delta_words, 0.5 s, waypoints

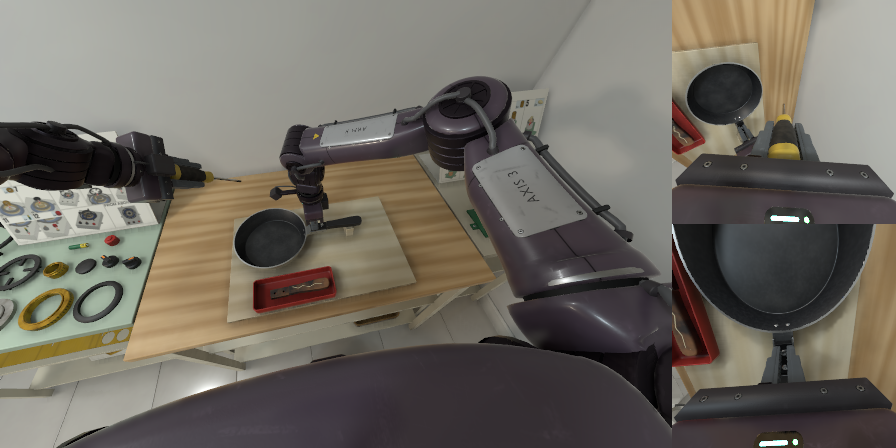R -65 553 410, 0 100 0, -21 0 98, 8. L -302 325 371, 29 71 65, -14 -63 76, 29. Base. Camera 632, 0 80 60, 100 0 0

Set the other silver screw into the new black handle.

R right 0 tipaway 0 open 12 L right 0 ccw 1 close 29 B500500500
